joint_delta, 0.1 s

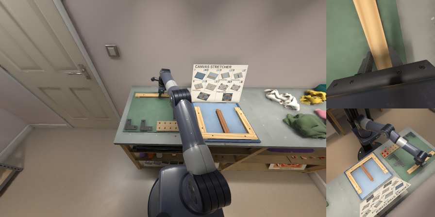R joints -13 80 15 12 79 -79, 741 205 27, 5 22 -98, 100 0 5, 40. Torso joints 519. Base. Camera 20 156 682, 65 1 -76, 2 -100 0

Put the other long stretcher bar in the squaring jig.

R500500497500504501490 B500500500
